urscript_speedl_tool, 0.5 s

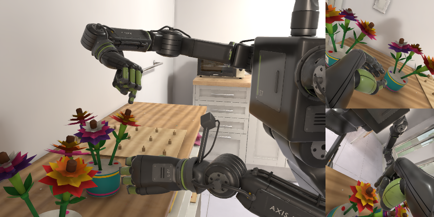R -86 172 816, 7 93 -37, 89 -22 -40, 0, tips 21 44 80, 17 47 124, 6 43 75, -10 40 66, -22 38 60. L -52 289 642, -36 40 84, 93 16 32, 11, tips 15 -34 124, 21 -60 125, 4 -60 125, -12 -60 122, -28 -62 109. Base. Camera 419, 0 23 97, 100 -1 0

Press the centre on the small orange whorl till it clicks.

speedl(in_tool([0.000, -0.011, 0.021, 0.00, 0.00, 0.00]), a=5) # right
rq_move(255) # right
set_thumb([0.000, 0.000, 0.000]) # right
set_index([0.000, 0.000, 0.000]) # right
set_middle([0.000, 0.000, 0.000]) # right
set_ring([0.000, 0.000, 0.000]) # right
set_little([0.000, 0.000, 0.000]) # right
speedl(in_tool([0.000, 0.000, 0.000, 0.00, 0.00, 0.00]), a=5) # left
rq_move(226) # left
set_thumb([0.000, 0.000, 0.000]) # left
set_index([0.000, 0.000, 0.000]) # left
set_middle([0.000, 0.000, 0.000]) # left
set_ring([0.000, 0.000, 0.000]) # left
set_little([0.000, 0.000, 0.000]) # left
set_base([0.000, 0.000, 0.000])
